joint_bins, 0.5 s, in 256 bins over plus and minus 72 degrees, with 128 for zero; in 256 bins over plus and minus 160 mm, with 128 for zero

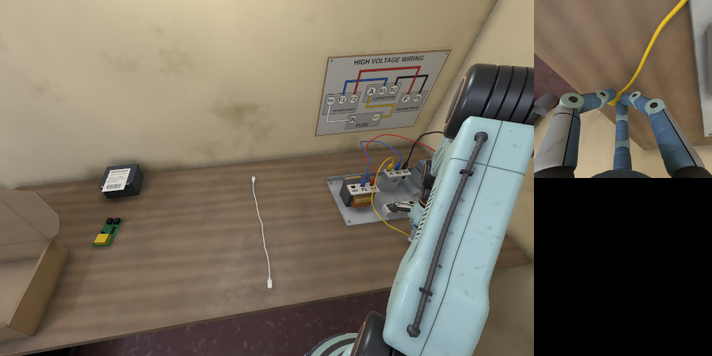R joints 67 41 106 -9 34 25, 120 -463 52, -20 -3 -98, 10 -100 1, 4, tips 0 -20 145, 3 2 146, -6 2 147. Torso joints 289. Base. Head -33 45. Camera 39 165 742, 59 -39 -71, -55 -83 0

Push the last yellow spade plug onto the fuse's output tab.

128 124 132 126 125 131 60 128 128 128 128 128 128 128 128 128 128 128 128 128 128 128
